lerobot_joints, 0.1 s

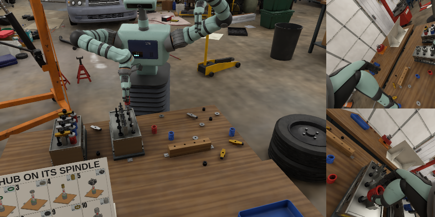R joints 110 41 -91 98 -137 80 -119, 561 -12 207, 1 0 -100, 100 7 1, 20, tips 13 22 104, 17 55 106, 3 56 105. L joints 128 88 -66 92 142 -124 79, 458 318 536, 0 0 -100, -100 0 0, 81, tips 13 10 103, 18 -89 104, 3 -90 105. Torso joints 215. Base. Camera 1635 270 834, -84 -8 -53, -9 100 -1
{"right_j1.pos": 110.0, "right_j2.pos": 41.3, "right_j3.pos": -90.8, "right_j4.pos": 97.5, "right_j5.pos": -136.6, "right_j6.pos": 80.1, "right_j7.pos": -118.6, "right_grip.pos": 25, "right_thumb_x.pos": 13.1, "right_thumb_y.pos": 22.4, "right_thumb_z.pos": 104.4, "right_index_x.pos": 17.3, "right_index_y.pos": 54.5, "right_index_z.pos": 105.6, "right_middle_x.pos": 2.9, "right_middle_y.pos": 55.8, "right_middle_z.pos": 105.1, "left_j1.pos": 127.8, "left_j2.pos": 87.8, "left_j3.pos": -66.4, "left_j4.pos": 92.1, "left_j5.pos": 141.9, "left_j6.pos": -124.5, "left_j7.pos": 78.9, "left_grip.pos": 100, "left_thumb_x.pos": 12.7, "left_thumb_y.pos": 10.3, "left_thumb_z.pos": 103.3, "left_index_x.pos": 17.8, "left_index_y.pos": -89.0, "left_index_z.pos": 104.3, "left_middle_x.pos": 3.5, "left_middle_y.pos": -89.5, "left_middle_z.pos": 105.2, "t1.pos": 215.5, "forward.pos": 0.0, "left.pos": 0.0, "turn_left.pos": 0.0}

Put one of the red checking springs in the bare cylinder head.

{"right_j1.pos": 109.3, "right_j2.pos": 41.0, "right_j3.pos": -90.7, "right_j4.pos": 97.4, "right_j5.pos": -137.3, "right_j6.pos": 80.1, "right_j7.pos": -118.4, "right_grip.pos": 7, "right_thumb_x.pos": 13.9, "right_thumb_y.pos": 33.2, "right_thumb_z.pos": 101.7, "right_index_x.pos": 17.3, "right_index_y.pos": 46.9, "right_index_z.pos": 103.4, "right_middle_x.pos": 3.3, "right_middle_y.pos": 50.7, "right_middle_z.pos": 103.3, "left_j1.pos": 127.8, "left_j2.pos": 87.8, "left_j3.pos": -66.4, "left_j4.pos": 92.1, "left_j5.pos": 141.9, "left_j6.pos": -124.5, "left_j7.pos": 78.9, "left_grip.pos": 100, "left_thumb_x.pos": 12.7, "left_thumb_y.pos": 10.3, "left_thumb_z.pos": 103.3, "left_index_x.pos": 17.8, "left_index_y.pos": -89.0, "left_index_z.pos": 104.3, "left_middle_x.pos": 3.5, "left_middle_y.pos": -89.5, "left_middle_z.pos": 105.2, "t1.pos": 215.5, "forward.pos": 0.1, "left.pos": 0.1, "turn_left.pos": 0.0}
